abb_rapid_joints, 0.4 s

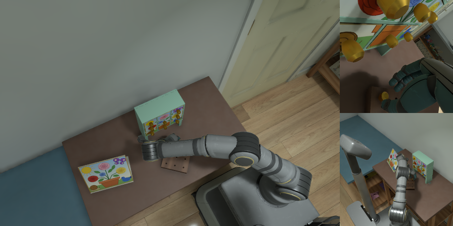R joints -40 49 19 71 139 -90 -39, 413 295 55, 0 0 -100, 26 -97 0, 24, tips 12 21 104, 20 58 105, 5 57 105. Torso joints 493. Base. Camera 144 461 1098, 35 -20 -91, -46 -89 2
MoveAbsJ [-39.6,49.3,18.9,71.2,138.8,-90.2,-38.8], vmax, fine, tool0;
g_MoveTo 23.8;
Set_thumb [12.4,21.3,104.5];
Set_index [20.0,58.1,105.3];
Set_middle [5.3,57.3,105.4];
Set_torso [493.3];
Set_base [0.0,0.0,0.0];

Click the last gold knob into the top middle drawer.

MoveAbsJ [-39.7,51.2,18.7,71.9,138.2,-88.1,-37.2], vmax, fine, tool0;
g_MoveTo 8.9;
Set_thumb [12.5,28.9,104.5];
Set_index [20.0,49.8,105.5];
Set_middle [5.3,49.0,105.5];
